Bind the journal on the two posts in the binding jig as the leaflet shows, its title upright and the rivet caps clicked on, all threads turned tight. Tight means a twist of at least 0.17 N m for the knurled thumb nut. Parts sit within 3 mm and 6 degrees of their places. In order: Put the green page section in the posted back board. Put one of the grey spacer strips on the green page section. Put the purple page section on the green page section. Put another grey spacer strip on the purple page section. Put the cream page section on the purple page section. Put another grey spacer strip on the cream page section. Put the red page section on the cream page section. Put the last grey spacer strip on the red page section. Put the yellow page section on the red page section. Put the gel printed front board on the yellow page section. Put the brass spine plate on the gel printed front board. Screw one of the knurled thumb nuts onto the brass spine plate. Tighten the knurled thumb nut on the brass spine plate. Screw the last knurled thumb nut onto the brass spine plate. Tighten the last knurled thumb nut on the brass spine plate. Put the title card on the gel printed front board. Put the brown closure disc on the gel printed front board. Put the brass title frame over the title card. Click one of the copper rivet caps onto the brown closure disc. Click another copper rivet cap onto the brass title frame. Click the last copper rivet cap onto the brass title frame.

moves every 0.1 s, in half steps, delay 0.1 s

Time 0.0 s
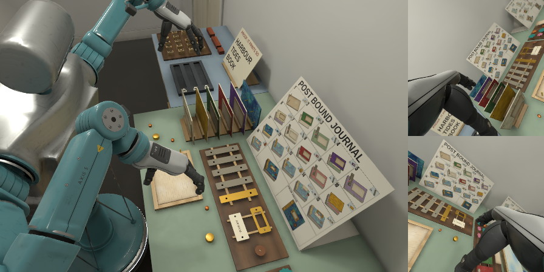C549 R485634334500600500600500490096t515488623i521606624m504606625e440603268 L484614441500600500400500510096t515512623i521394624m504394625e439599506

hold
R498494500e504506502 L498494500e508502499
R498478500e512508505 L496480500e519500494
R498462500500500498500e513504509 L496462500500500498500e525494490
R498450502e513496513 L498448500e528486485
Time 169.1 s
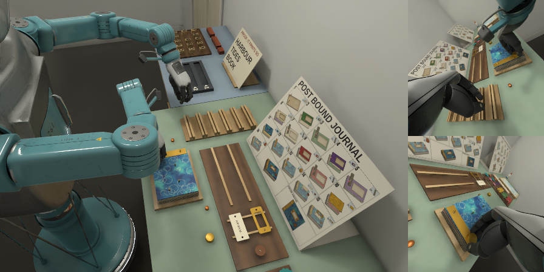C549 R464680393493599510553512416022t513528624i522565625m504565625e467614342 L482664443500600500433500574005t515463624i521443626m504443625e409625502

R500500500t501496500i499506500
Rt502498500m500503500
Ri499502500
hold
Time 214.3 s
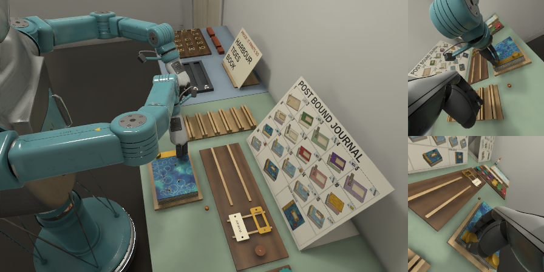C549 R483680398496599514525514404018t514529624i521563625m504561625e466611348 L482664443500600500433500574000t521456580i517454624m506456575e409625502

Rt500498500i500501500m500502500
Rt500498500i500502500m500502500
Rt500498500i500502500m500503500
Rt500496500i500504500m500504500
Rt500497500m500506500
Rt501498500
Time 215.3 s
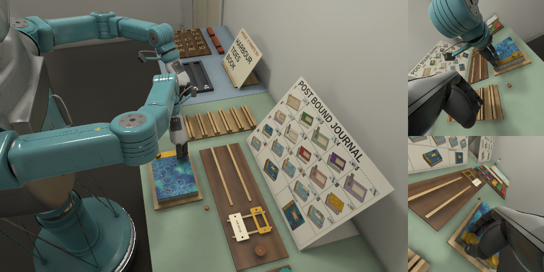C549 R483680398496599514524514404031t515524624i522570625m504570625e466611348 L482664443500600500433500574000t521456580i517454624m506456575e409625502

R500500500500452500500
R502498501500406500500e508472464
R502498501500384500500
R502500501500380500500e510468438
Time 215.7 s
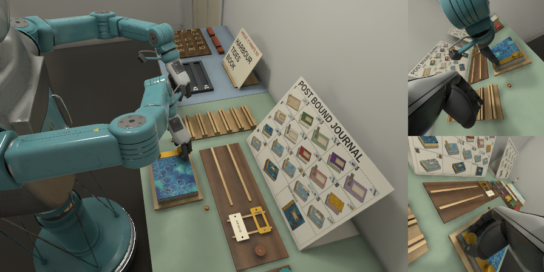C549 R483680398490599510572514432031t515524624i522570625m504570625e468607341 L482664443500600500433500574000t521456580i517454624m506456575e409625502

R502502501500380500500
R501500503500378500500e504474427
R499498502502378501500
R499498502502380501500e497484428
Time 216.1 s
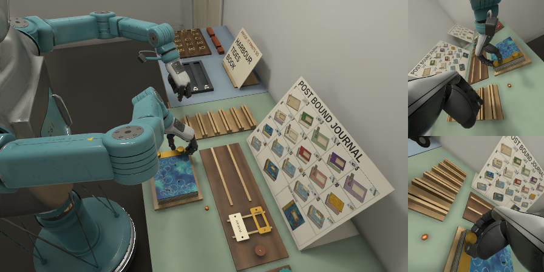C549 R483680398486599498598514513031t515524624i522570625m504570625e469602327 L482664443500600500433500574000t521456580i517454624m506456575e409625502

R499500502500384500500
R501500503500390500500e494484453
R502500501502402501500e494476475
R502498501502416501500
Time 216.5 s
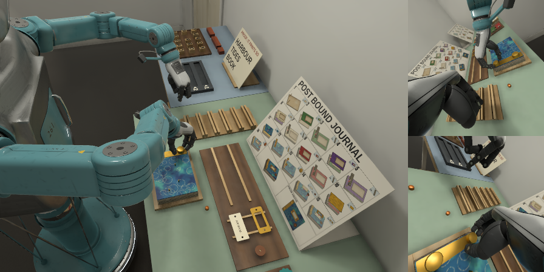C549 R483680397492599488560514579031t515524624i522570625m504570625e468598318 L482664443500600500433500574000t521456580i517454624m506456575e409625502

R501498503502424501500
R501500503500426500500
R499500502500424500500e503558488
R498500499500424500500e503578490
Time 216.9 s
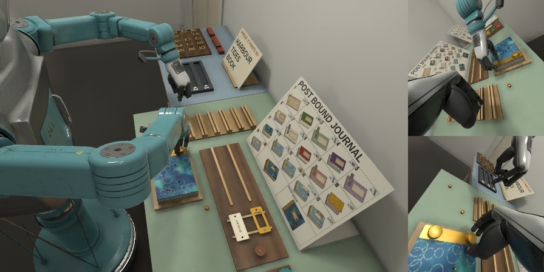C549 R483680398499599486510514599031t515524624i522570625m504570625e468602316 L482664443500600500433500574000t521456580i517454624m506456575e409625502

R499502497499418502500
R498500499500406500500
R497500501500396500500
R498502499500388500500e503524572
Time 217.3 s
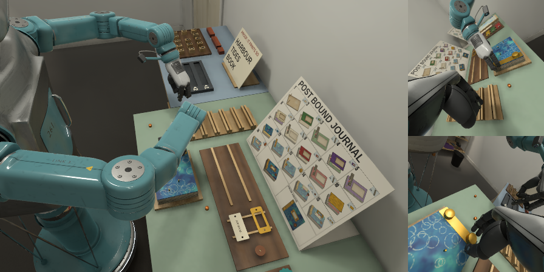C549 R483680398507599488447514584031t515524624i522570625m504570625e468614321 L482664443500600500433500574000t521456580i517454624m506456575e409625502

R498502499501380498500
R498500499501378498500
R499500497498378499500e493498594
R501500498499378497500
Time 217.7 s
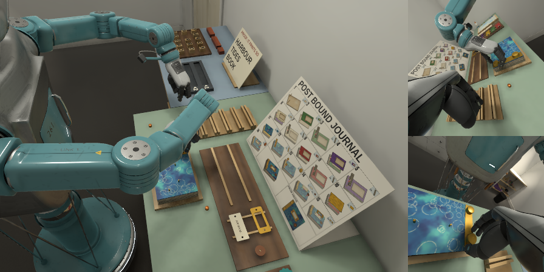C549 R483680398513599499402513514031t515524624i522570625m504570625e468616339 L482664443500600500433500574000t521456580i517454624m506456575e409625502

R503500499499378497500t500503500i499498500m500497500
R502502496497378496500t500505500i499496500m500495500e484486561
R504502497497390496500
R503502499499432497500t500504500i500496500m500495500
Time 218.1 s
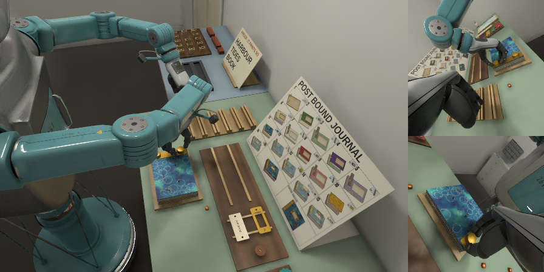C549 R483680398510599510425514435024t515527624i521567625m504566625e465614351 L482664443500600500433500574000t521456580i517454624m506456575e409625502

Rt500499500i500496500m500495500
Ri500496500m500495500
R503500499499514497500i500501500m500495500
R502500501499556497500m500495500
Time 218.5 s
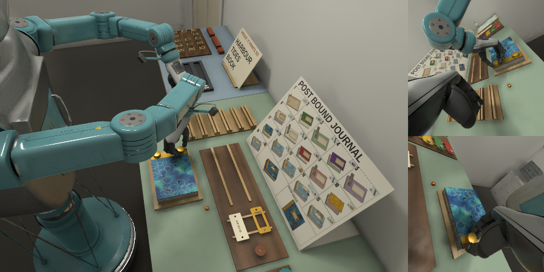C549 R483680398511599510427514433021t515526624i521565626m504560626e465614352 L481664443500600500433500574000t521456580i517454624m506456575e409625502

R501500503500598500500t500502500i500498500m500499500e509508471
R501500503500618500500t501506499i500495499m500499499
R502500501500622500500t501509498i500492498m501498498
R502500501500622500500t501510498i500493498m501495498e513504417
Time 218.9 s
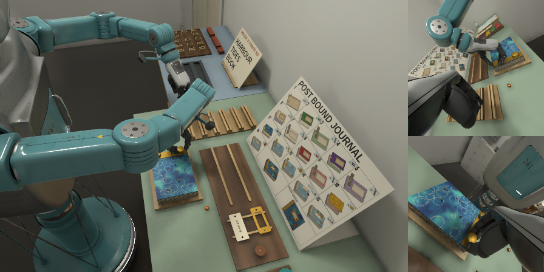C549 R483680398514599500401514499019t515528624i521563625m504561626e467616342 L482664443500600500433500574000t521456580i517454624m506456575e409625502

R502500501502622501500
R504500502502622501500t502510498m500494498e507490408
R504500500502620501500
R503500499500616500500
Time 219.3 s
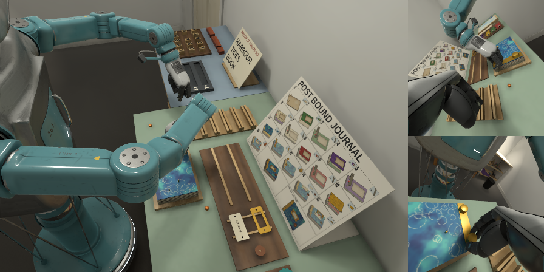C549 R483680398508599488444515581018t515529624i521563625m504561626e469615325 L482664443500600500433500574000t521456580i517454624m506456575e409625502

R503500499500612500500e496458438
R503500499502602501500
R501500498503590499500e496446476
R501500498503582499500
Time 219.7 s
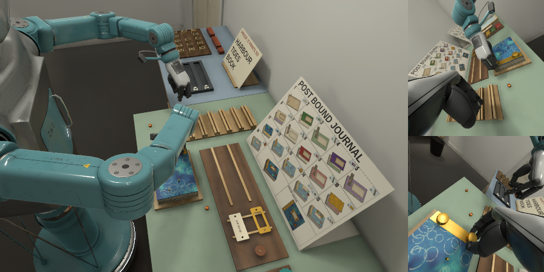C549 R483680398500599485503515599018t515529624i521563625m504560626e468606316 L482664443500600500433500574000t521456580i517454624m506456575e409625502

R501500498502578501500e497448505
R501500498500576500500
R499500497500576500500
R499500497500586500500
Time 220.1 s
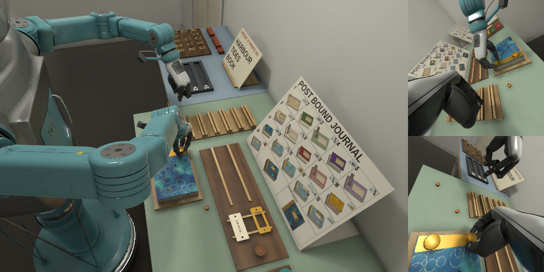C549 R483680398492599488555514582018t515529624i521563625m504560626e468598317 L482664443500600500433500574000t521456580i517454624m506456575e409625502

R499500497500600500500
R501500498498610499500e506512547
R501500498498616499500
R499500497498620499500e502512574
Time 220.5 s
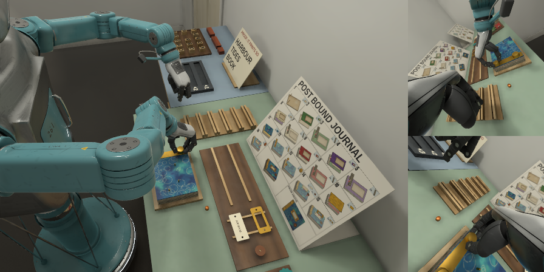C549 R483680397486599497597515521018t515529624i521563625m504560626e469601325 L482664443500600500433500574000t521456580i517454624m506456575e409625502

R498500499499622497500
R498500499498622499500e496522573
R498500499500620500500
R498498499498620499500
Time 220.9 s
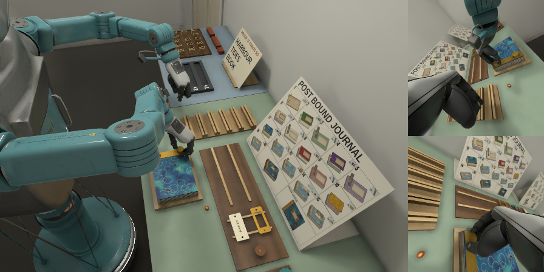C549 R483680397489599510578515439018t515529624i521563625m504560626e468606340 L482664443500600500433500574000t521456580i517454624m506456575e409625502

R497498501498622499500e488530558
R497500501497596501500
R497500501499548502500
R500498500t501505499i500497499m500498499
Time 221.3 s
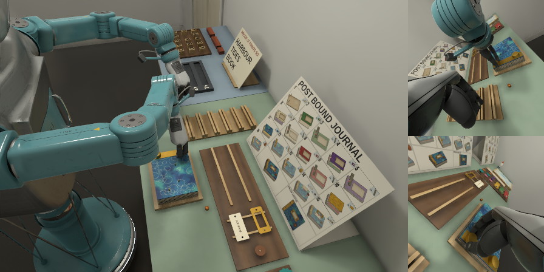C549 R483680397496599514525514404018t515529624i521563625m504560626e466611348 L482664443500600500433500574000t521456580i517454624m506456575e409625502

Rt499500500i500499500m500499500
Rt500499500i500501500m500501500
R500498500t500498500i500502500m500502500
Rt500498500i500502500m500502500
Rt500497500i500503500m500503500
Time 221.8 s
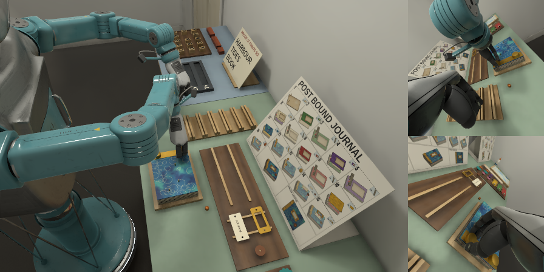C549 R483680397496599514525514404023t515526625i522565625m504562626e466611348 L482664443500600500433500574000t521456580i517454624m506456575e409625502

Rt500496500i500505500m500508500
Rt500498500m500507499
hold
Rt501500500
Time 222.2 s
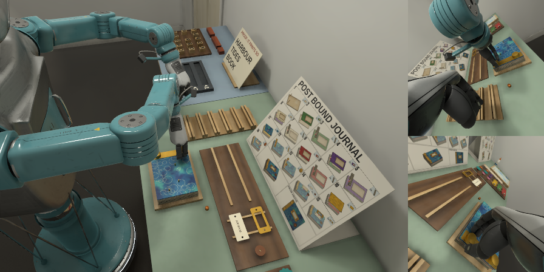C549 R483680397496599514525514404031t514524625i522570625m504569625e466611348 L482664443500600500433500574000t521456580i517454624m506456575e409625502

hold
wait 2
R502500501500452500500
R504500502501402498500e509470462
R502498501501380498500
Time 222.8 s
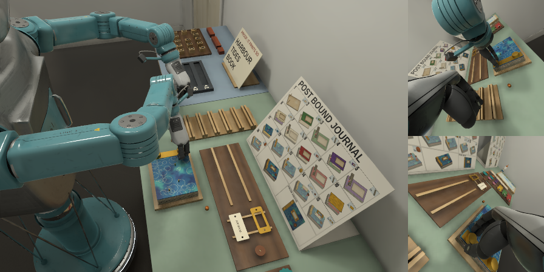C549 R483680398492599512555514418031t515524625i522570625m504570625e467608344 L482664443500600500433500574000t521456580i517454624m506456575e409625502

R500498500500380500500
R501500503500380500500e507472435
R501500503500380500500
R499500502500380500500e501478425
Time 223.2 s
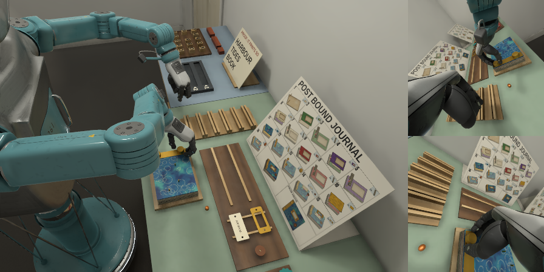C549 R483680398486599501599514490031t515524625i522570625m504570625e469602331 L482664443500600500433500574000t521456580i517454624m506456575e409625502

R499500502499380502500
R499500502499384502500e495488436
R501500503502390501500e494484453
R502500501502402501500e494476475
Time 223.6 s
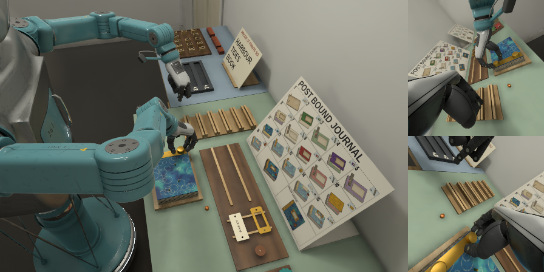C549 R483680398491599489566514574031t515524625i522570625m504570625e468599319 L482664443500600500433500574000t521456580i517454624m506456575e409625502

R502498501502416501500
R502498501502422501500
R501500503502424501500
R499500502500424500500e502556486
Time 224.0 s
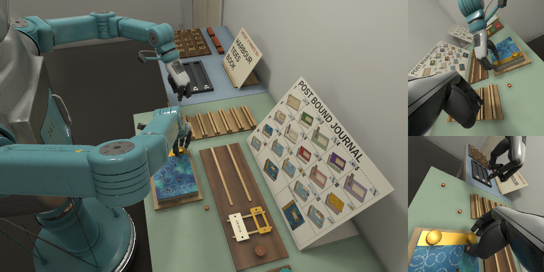C549 R483680398497599486522514596031t515524625i522570625m504570625e468599317 L482664443500600500433500574000t521456580i517454624m506456575e409625502

R497500501500424500500e503582490
R499502497500418500500e500580504
R499502497500404500500
R498500499500392500500
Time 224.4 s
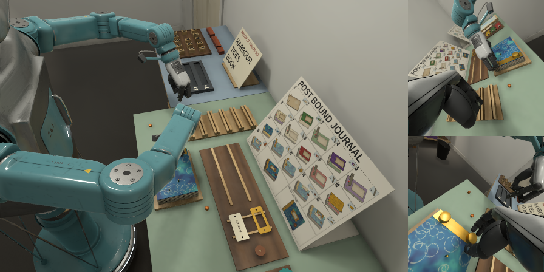C549 R483680397505599487463514592031t515524625i522570625m504570625e468614318 L482664443500600500433500574000t521456580i517454624m506456575e409625502

R497500501500384500500
R498500499501380498500e503510590
R498500499499378497500
R501500498499378497500
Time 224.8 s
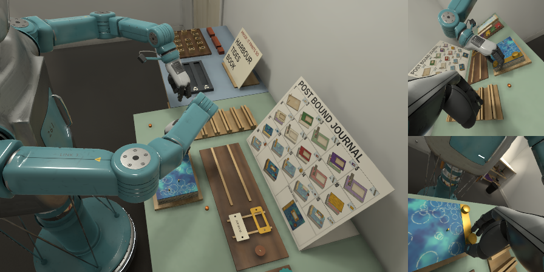C549 R483680398513599498403513522031t515524625i522570625m504570625e468617334 L482664443500600500433500574000t521456580i517454624m506456575e409625502

R501500498498378499500e486490589
R502502496499378497500t500505500i500496500m501496500
R504502497497378496500t500506500i500495500m501495500
R504504497497392496500t500506500e490486540
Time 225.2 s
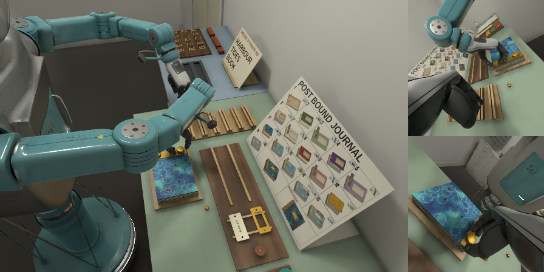C549 R483680398511599508415513449025t515527625i522567625m504567625e465616350 L482664443500600500433500574000t521456580i517454624m506456575e409625502

R503502499497436496500t500502500i500495500m500495500
Rt499500500i500495500m500495500
R503500499499500497500i499500500m500495500
R500500500500518500500m500495500
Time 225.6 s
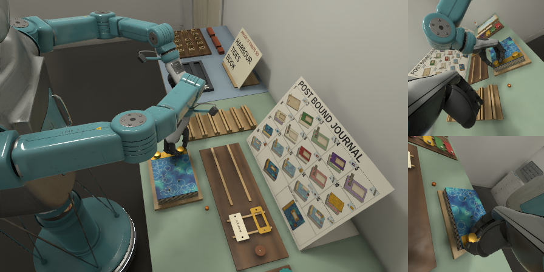C549 R483680398509599510432514428021t515527625i521563626m504562626e465614352 L482664443500600500433500574000t521456580i517454624m506456575e409625502

R499500502500560500500t500505499i500497500m500500499
R501502503501600498500t501509498i500493499m500499499e508510469
R502500501500618500500
R501502503500620500500t502508498i499494498m500498499
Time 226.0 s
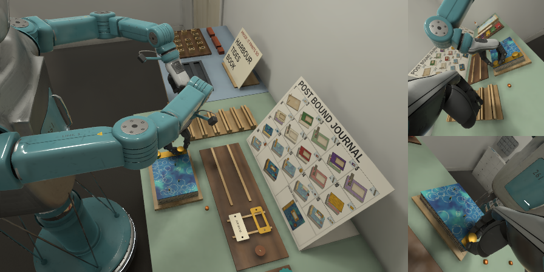C549 R483680398514599501401514490018t514529624i521563626m504562625e466616346 L482664443500600500433500574000t521456580i517454624m506456575e409625502

R501502503500622500500t503509498i499493498e513506417
R502500501500622500500t503510498m500497499
R504500502503622499500t503511497i500492497e506494405
R504502502503620499500
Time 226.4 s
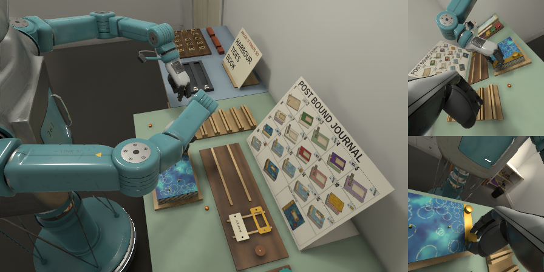C549 R483680398511599490422515561018t514529624i521563626m504561625e468617328 L482664443500600500433500574000t521456580i517454624m506456575e408625502

R503502499503616499500
R503500499502610501500e497470437
R503500499502600501500
R501500498500592500500
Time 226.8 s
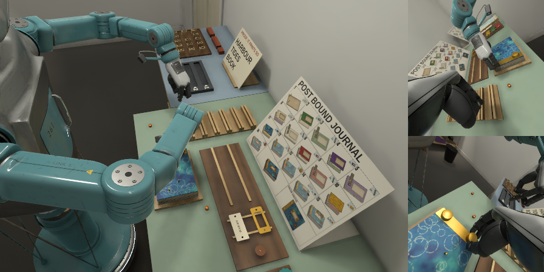C549 R483680398501599486490514598017t515530624i522563625m504561625e468611315 L482664443500600500433500574000t521456580i517454624m506456575e409625502

R501500498501588498500
R501500498501588498500e498486490
R501500498500588500500
R501500498500594500500
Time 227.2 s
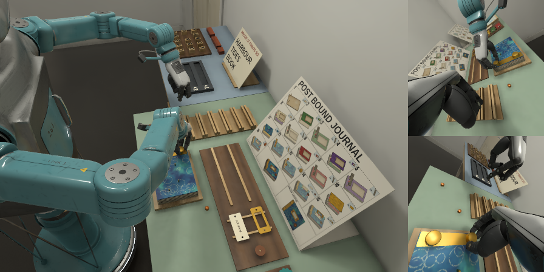C549 R483680398492599488551514585017t515530624i522563625m504561625e468608313 L482664443500600500433500574000t521456580i517454624m506456575e409625502

R501500498500604500500
R501500498501614498500e506514547
R501500498499620497500
R501500498498622499500e505518573
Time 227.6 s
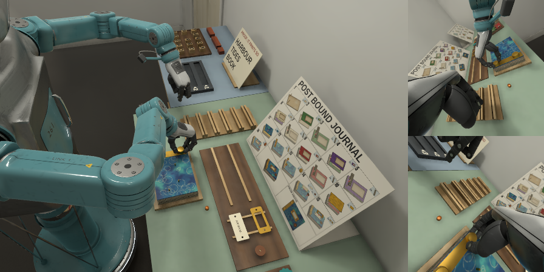C549 R483680398486599497596514523017t515530624i522563625m504561625e469611322 L482664443500600500433500574000t521456580i517454624m506456575e409625502

R499500497500622500500
R499500497498620499500e496522578
R498500499498620499500
R498500499497622501500e488522572
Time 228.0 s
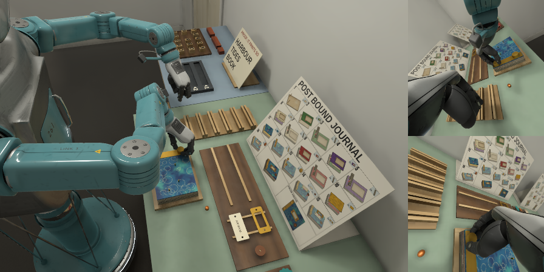C549 R483680398489599509579514441018t514529624i522563625m504561625e468616337 L482664443500600500433500574000t521456580i517454624m506456575e409625502

R496500498497622501500t504510498i498491498m500497499e488502567
R496500498497598501500e492482554
R497500501498552499500
R500498500500516500500t502506499i500495499m500499500e499486511
